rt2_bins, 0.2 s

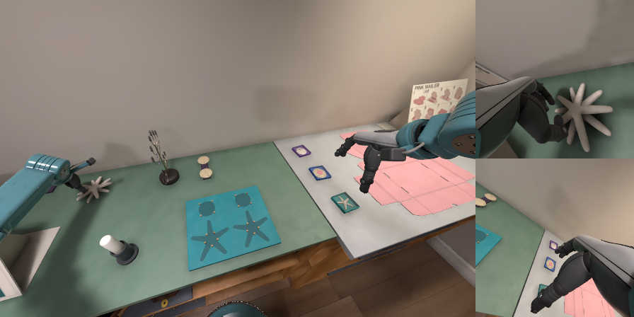R 425 -286 275, 0 0 -100, 100 0 0, 96, tips 15 -12 123, 21 106 124, 4 106 125. L 528 625 41, 0 0 -100, -47 -88 0, 15, tips 17 -26 106, 17 -68 108, 6 -43 74. Base. Head 0 44. Camera 157 0 570, 72 0 -70, 0 -100 0

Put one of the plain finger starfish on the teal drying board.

0 128 128 128 128 128 128 0 128 128 128 128 128 128 128 128 128 124 128 127 128 128 128 215 128 128 128 128 128 128 128 128 128 128 128 128 128 128
